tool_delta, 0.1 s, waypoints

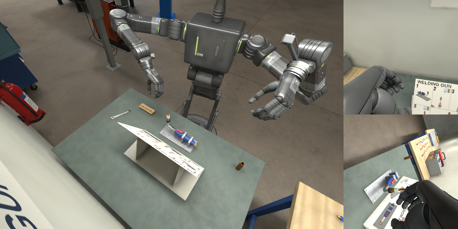R -91 627 637, -23 91 -35, 90 7 -42, 29, tips 15 25 124, 21 69 125, 3 68 125, -13 68 121, -27 71 110. L 279 403 353, -60 80 5, 14 4 99, 38, tips 15 -20 125, 21 -73 126, 4 -73 125, -12 -73 122, -27 -77 109. Base. Camera 878, 1 79 62, 100 -1 0

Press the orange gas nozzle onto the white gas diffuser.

R531421497497502500501t500499500i500500500m500501500l500499500 L426498547484470527498t500499500i500501500m500502499r500501500l500502500 B500500500
